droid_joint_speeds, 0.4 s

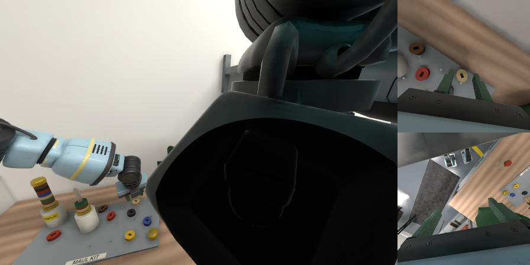R joints 144 8 -68 102 -55 107 -75, 299 13 373, 0 0 -100, 0 100 0, 110. L joints -25 128 23 104 79 -55 -75, 525 467 54, 24 33 -91, 82 -57 1, 43. Torso joints 415. Base. Camera 196 34 523, 88 34 -34, 36 -93 0

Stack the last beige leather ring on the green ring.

[0.00, 0.00, 0.00, 0.00, 0.00, 0.00, 0.00, 0.00, -0.13, 0.02, 0.00, -0.03, -0.08, 0.09, 0.09, 0.61, 0.000, 0.000, 0.000, 0.000]
